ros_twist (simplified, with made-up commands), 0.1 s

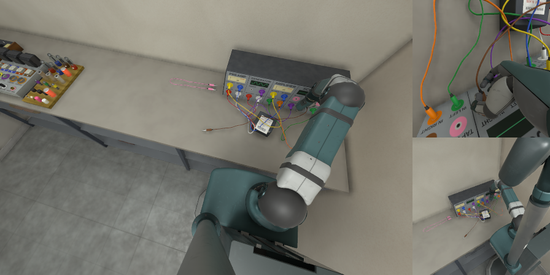R 703 -264 958, 44 -63 -64, -11 67 -73, 7, tips 18 31 107, 18 62 108, 7 44 69. Base. Camera -2 189 1756, 40 11 -91, 26 -96 0

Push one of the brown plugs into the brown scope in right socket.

twist: {linear: {x: 0.000, y: 0.000, z: 0.000}, angular: {x: 0.00, y: 0.00, z: 0.00}}
gripper: {position: 0.007}
thumb: {thumb_x: 0.000, thumb_y: 0.000, thumb_z: 0.000}
index: {index_x: 0.000, index_y: 0.000, index_z: 0.000}
middle: {middle_x: 0.000, middle_y: 0.000, middle_z: 0.000}
cmd_vel: {linear: {x: 0.000, y: 0.000}, angular: {z: 0.00}}
